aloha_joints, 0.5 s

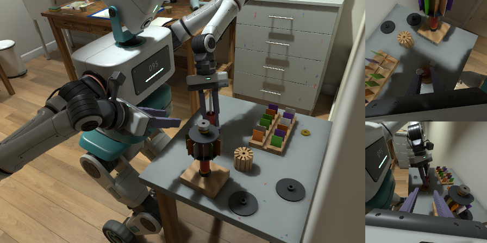R joints 146 97 -118 137 -44 63 -31, 305 -158 184, 21 81 -55, 97 -24 0, 50. L joints 126 31 -108 132 -85 54 49, 353 9 64, 26 -34 -90, -79 -61 0, 27. Torso joints 200. Base. Camera 686 -653 652, -44 65 -61, 86 51 -7
[2.195, 0.542, -1.878, 2.300, -1.483, 0.946, 0.853, 0.21, 2.543, 1.685, -2.054, 2.397, -0.774, 1.094, -0.546, 0.39, 0.200, 0.000, 0.000, 0.000]

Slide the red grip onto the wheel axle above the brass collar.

[2.194, 0.542, -1.879, 2.302, -1.487, 0.945, 0.856, 0.36, 2.543, 1.685, -2.053, 2.397, -0.774, 1.094, -0.545, 0.39, 0.200, 0.000, 0.000, 0.000]
